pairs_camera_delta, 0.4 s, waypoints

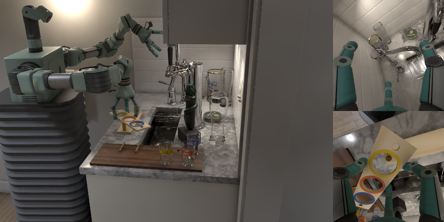R -192 15 1529, 2 93 36, 81 -23 54, 81, tips 0 -59 146, 35 23 146, -39 24 146. L -27 -365 1799, 82 56 8, -16 37 -92, 142, tips 0 82 147, 71 -41 147, -71 -41 147. Base. Camera 678, -2 -93 -37

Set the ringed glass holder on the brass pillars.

R: position x=+16 y=-36 z=+100 rotation rx=+0.5 ry=+26.4 rz=+10.0 grip=-15 thumb thumb_x=+0 thumb_y=+19 thumb_z=-1 index index_x=-5 index_y=-15 index_z=-2 middle middle_x=+1 middle_y=-9 middle_z=-1 | base forward=+0 left=+0 turn_left=+0.0
